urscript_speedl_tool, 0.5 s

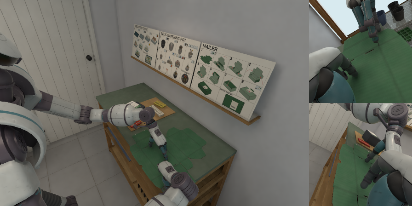R 38 833 545, -9 96 27, -32 -29 90, 39, tips 21 17 153, 21 99 155, 9 54 93. L 18 848 733, 2 100 -1, -69 1 72, 86, tips 21 16 150, 22 -126 154, 9 -55 93. Base. Camera 866, 0 55 84, 100 1 0

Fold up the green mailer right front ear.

speedl(in_tool([0.004, 0.030, 0.004, 0.00, 0.00, 0.00]), a=5) # right
rq_move(194) # right
set_thumb([0.000, 0.000, 0.000]) # right
set_index([0.000, 0.000, 0.000]) # right
set_middle([0.000, 0.000, 0.000]) # right
speedl(in_tool([0.000, 0.000, 0.000, 0.00, 0.00, 0.00]), a=5) # left
rq_move(103) # left
set_thumb([0.000, 0.000, 0.000]) # left
set_index([0.000, 0.000, 0.000]) # left
set_middle([0.000, 0.000, 0.000]) # left
set_base([0.000, 0.000, 0.000])
